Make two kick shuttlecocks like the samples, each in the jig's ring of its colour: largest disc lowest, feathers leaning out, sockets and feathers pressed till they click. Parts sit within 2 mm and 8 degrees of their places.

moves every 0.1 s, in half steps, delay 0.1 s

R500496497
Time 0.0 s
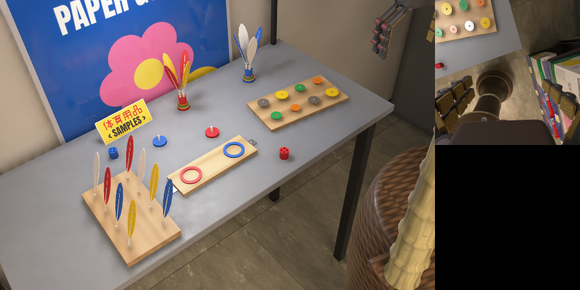C544 R604656488500600500594500535132e600509417

B502505500
B506517500
B511531499
B513538499
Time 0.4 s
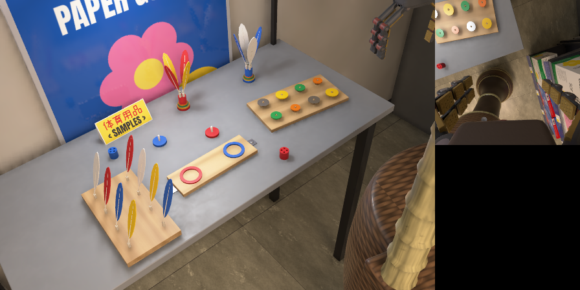C544 R601656488499600499594501535132e597509417

B511533500
B506519500
R514498497
hold
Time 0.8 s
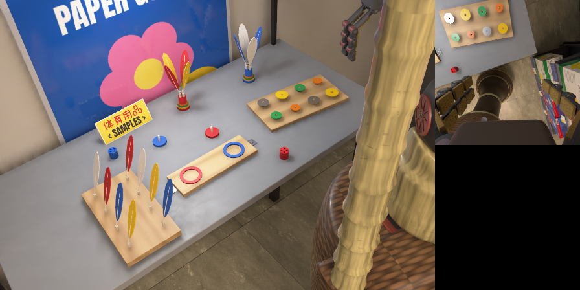C544 R585656487501600500594499535132e584509416

hold
hold
hold
hold
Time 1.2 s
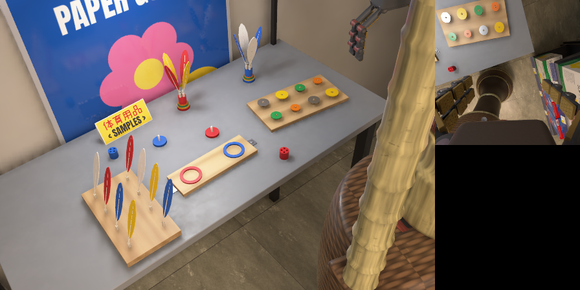C544 R590656487499600500594501535132e585509416

hold
hold
hold
hold
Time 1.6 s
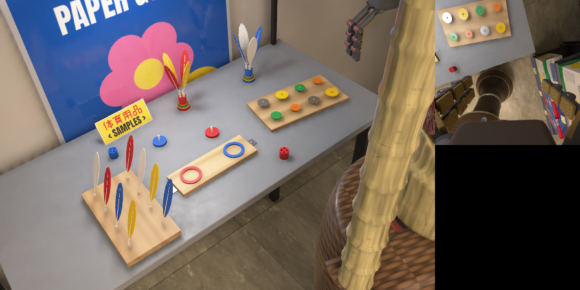C544 R588656487500600500594500535132e584509416

R500500497
R499510499e498516507
R499524499e498532507
R499542496e498546507
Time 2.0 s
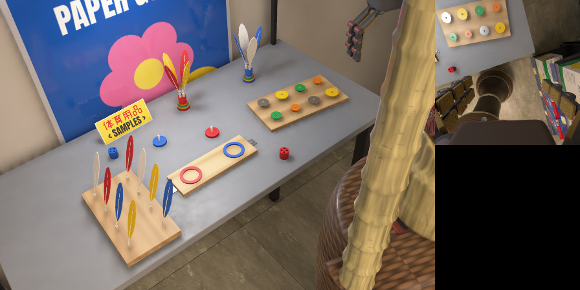C544 R589658487500600500594500535132e584509417

R499552496e500554511
R500552497e500554511
R500544497e498550507
R500540497e499548504
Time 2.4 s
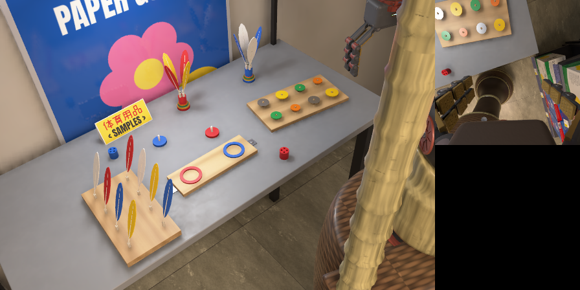C544 R589668487500600499594500535132e585519418

R499540496e499548504
R500540497e498548507
R499538499e498546507
R500534497e499544504
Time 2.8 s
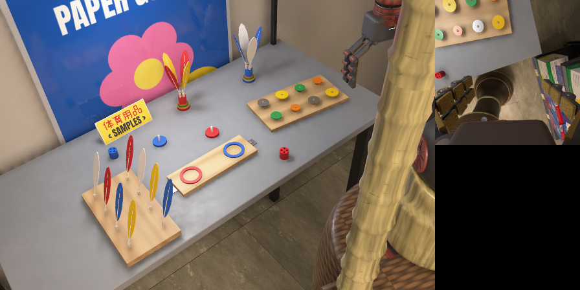C544 R589677487500600500594500535132e584528417

R500522497e499536499
hold
hold
hold
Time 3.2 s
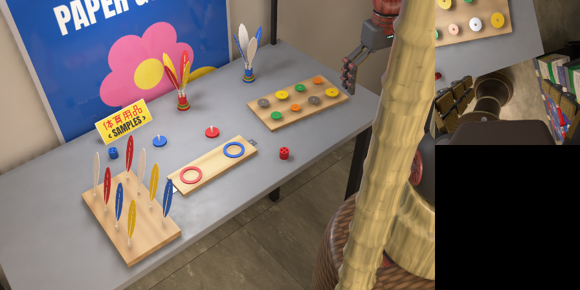C544 R589681487500600499594500535132e584534416

hold
hold
R484500498500498500460
R466502497500498500460
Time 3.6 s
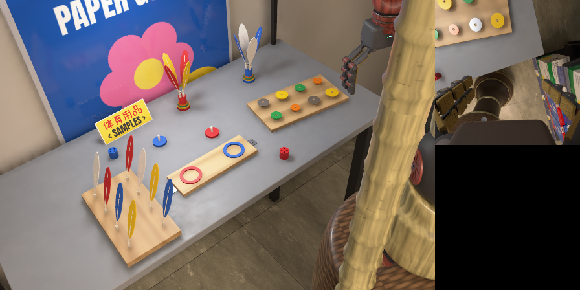C544 R589681487500600499594500535132e584534416

R435508496500496500460
R408512495500492500500
R380518494500490500500
R366518494501490501500
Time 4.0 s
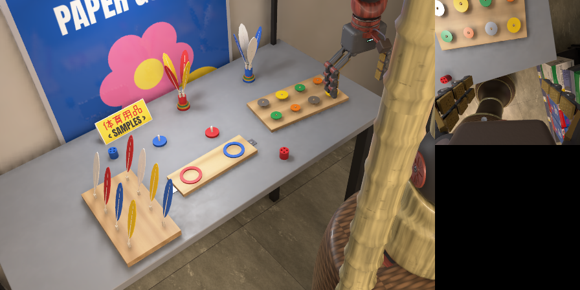C544 R575683487501600499592500539129e579535418

R359520492501490501460
R357518494501488501460
R357520494500488503460
R357520497501488504460
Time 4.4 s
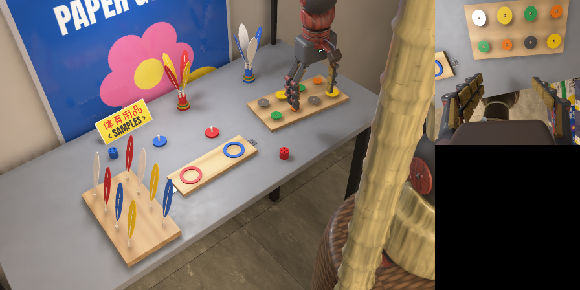C544 R546688486502600500589499545096e566538420

R360520497501488504463
R360518497500488503500
R359518495500490503500
R359520495500490503500
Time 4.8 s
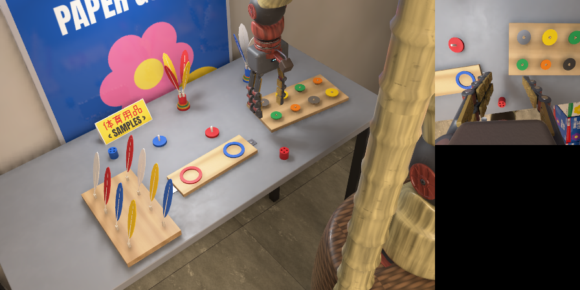C544 R518693485501600500585499552059e551543422

R361520495501488504500
R369520497501488504500
R387520498500490503500
R411522497
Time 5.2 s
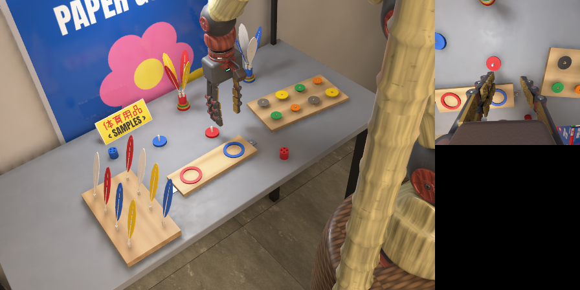C544 R491698484501600500581499558054e536551424

R445518501500496503500
R472512500
R493504501
hold
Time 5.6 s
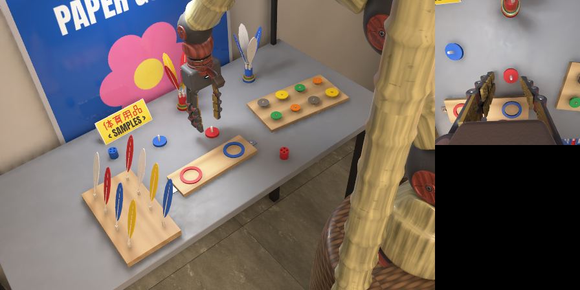C544 R480702484501600500580500560054e528558426

R504498499501500501500
hold
hold
R506500500
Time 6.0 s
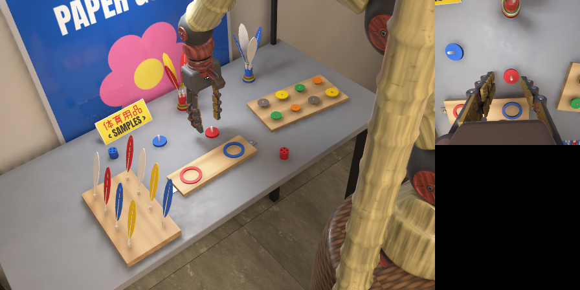C544 R480702484500600500580500560054e528558426

R510504502
R513516502
R513526502
R511534500
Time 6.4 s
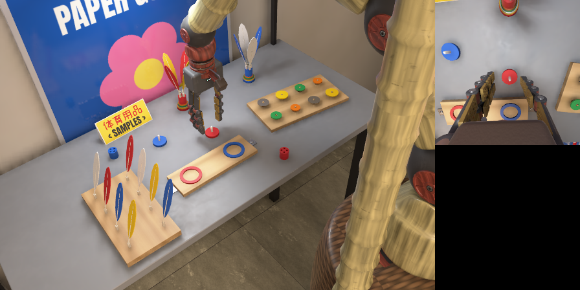C544 R481704485500600500580500560054e528559426

R507534502500498500480
R504526499
R503518497501500501500
R501506499
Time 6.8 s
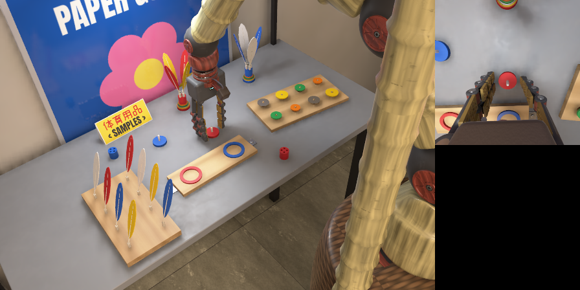C544 R482711485500600500579500561054e527563429

hold
R503496500
hold
hold
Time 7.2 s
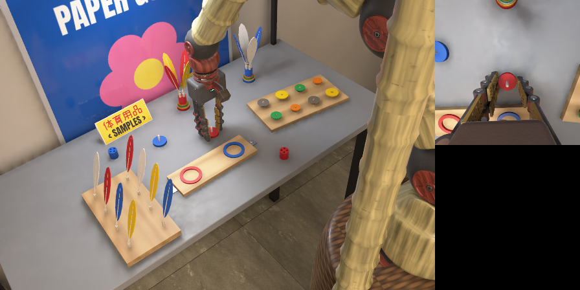C544 R482712485500600500579500561037e526564429

hold
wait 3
R503494497
hold
R503494497
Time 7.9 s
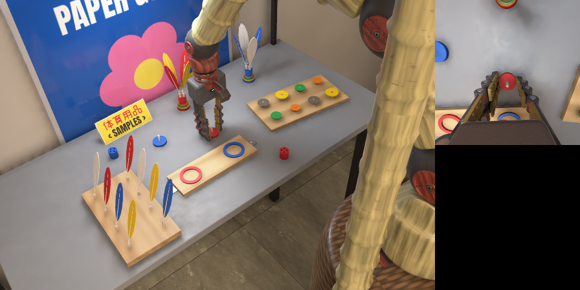C544 R482712485500600500580500561035e526564429

hold
hold
R503486497
R501474496
R499452487
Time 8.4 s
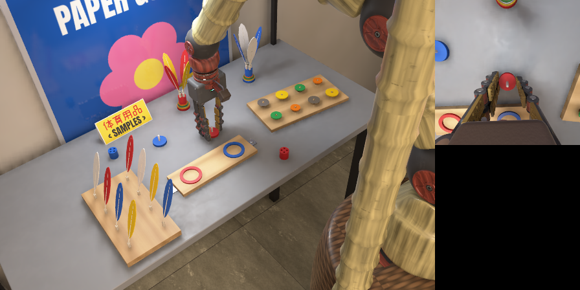C544 R482711485500600500579500561035e527563429

R493440473
R484434452
R476442429
R469462405499500499500
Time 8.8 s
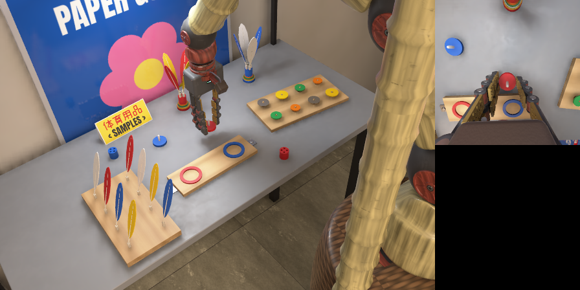C544 R481701480499600501580500561035e528555423

R465482392
R463500385
R462508389
R469516405
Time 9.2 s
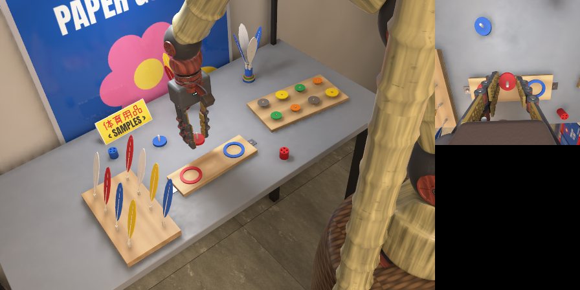C544 R473697460500600501580499561035e525549411

R478520423
R488518453
R495514474
hold
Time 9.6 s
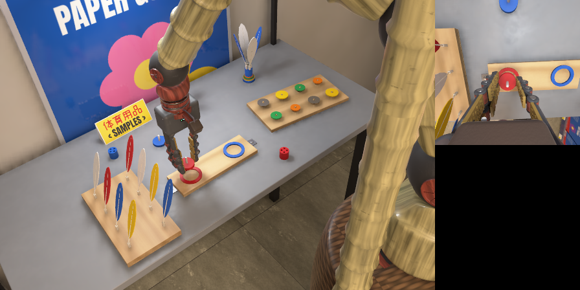C544 R468701444501600501580499561035e521549404

hold
R501496499
hold
hold
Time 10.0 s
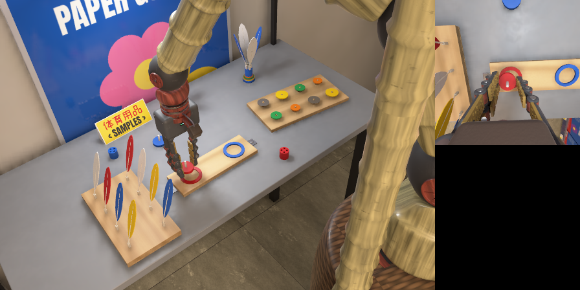C544 R468702443500600500580500561035e520549404

R506502500
R510508502
R514516500
R514520500
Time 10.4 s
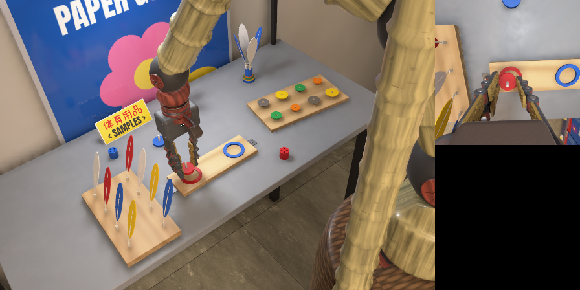C544 R468703443500600500580500561035e520550405

R511518500
R507514499
R504508499
hold
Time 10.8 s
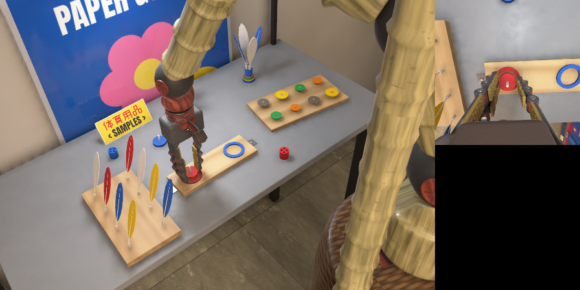C544 R470707443500600500580500561035e519552406

R501498499
hold
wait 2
R501496499499500501515
hold
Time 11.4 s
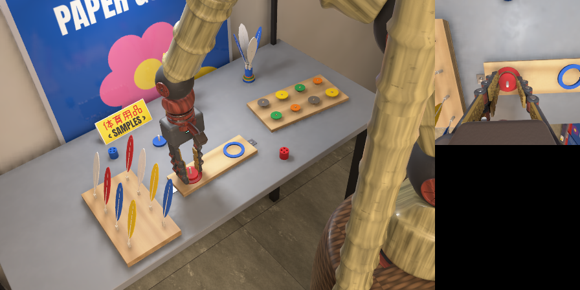C544 R470708443500600500580500561035e519553406

hold
hold
hold
hold
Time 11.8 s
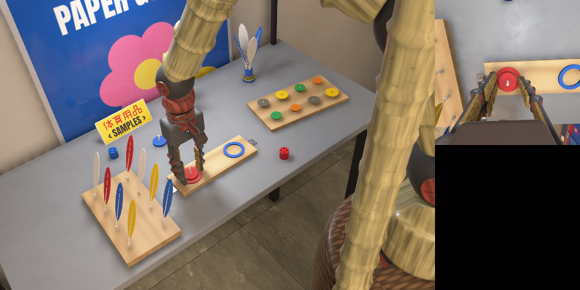C544 R470708443500600499580500561049e519553406

hold
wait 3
R503498500500500500484
hold
hold
